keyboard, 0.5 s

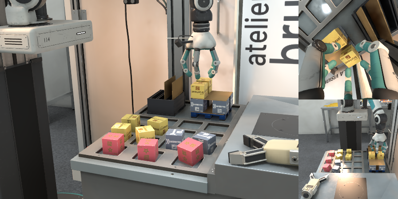R 178 298 1331, 0 100 -1, 40 1 91, 67, tips 0 -43 147, 39 -12 146, 24 34 146, -24 33 147, -39 -13 147. Base. Camera 446, -1 28 96, 100 4 0

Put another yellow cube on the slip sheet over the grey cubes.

> a73 s90 e4 middle 0 -1 0
